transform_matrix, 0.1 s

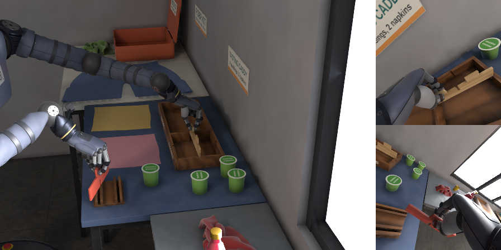R 527 -201 172, 10 0 -99, 99 0 10, 1, tips 15 36 124, 23 52 125, 5 52 125, -10 43 56, -22 42 51. L 747 272 96, 7 -1 -100, -93 -36 -6, 1, tips 16 -38 124, 24 -53 126, 7 -54 125, -10 -43 56, -22 -42 51. Base. Camera 990 -1451 960, -14 89 -44, 99 15 -1
right matrix: 0.000 0.995 0.103 0.527 1.000 0.001 -0.004 -0.201 -0.004 0.103 -0.995 0.172; gripper: 0.001; thumb: 0.015 0.036 0.124; index: 0.023 0.052 0.125; middle: 0.005 0.052 0.125; ring: -0.010 0.043 0.056; little: -0.022 0.042 0.051
left matrix: 0.362 -0.929 0.072 0.747 -0.931 -0.364 -0.010 0.272 0.036 -0.063 -0.997 0.096; gripper: 0.001; thumb: 0.016 -0.038 0.124; index: 0.024 -0.053 0.126; middle: 0.007 -0.054 0.125; ring: -0.010 -0.043 0.056; little: -0.022 -0.042 0.051
base: 0.000 0.000 0.000

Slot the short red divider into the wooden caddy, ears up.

right matrix: -0.001 0.995 0.103 0.527 1.000 0.001 -0.005 -0.201 -0.005 0.103 -0.995 0.173; gripper: 0.000; thumb: 0.017 0.053 0.117; index: 0.022 0.044 0.122; middle: 0.005 0.044 0.121; ring: -0.010 0.042 0.056; little: -0.021 0.042 0.051
left matrix: 0.362 -0.929 0.072 0.747 -0.931 -0.364 -0.010 0.272 0.036 -0.063 -0.997 0.091; gripper: 0.000; thumb: 0.020 -0.059 0.116; index: 0.021 -0.041 0.121; middle: 0.006 -0.047 0.121; ring: -0.010 -0.043 0.055; little: -0.021 -0.041 0.052
